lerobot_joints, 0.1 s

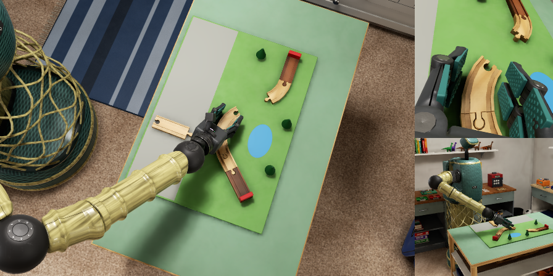R joints 101 38 53 96 -8 -11 98, 852 -37 44, 35 76 -54, 91 -42 1, 54. Torso joints 600. Camera 840 -532 1409, -2 29 -96, 98 21 4
{"j1.pos": 101.5, "j2.pos": 38.5, "j3.pos": 52.7, "j4.pos": 96.3, "j5.pos": -7.9, "j6.pos": -10.6, "j7.pos": 97.7, "grip.pos": 48, "t1.pos": 599.8}

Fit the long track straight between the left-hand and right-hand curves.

{"j1.pos": 102.4, "j2.pos": 38.4, "j3.pos": 52.3, "j4.pos": 96.6, "j5.pos": -7.7, "j6.pos": -10.6, "j7.pos": 98.0, "grip.pos": 48, "t1.pos": 599.9}
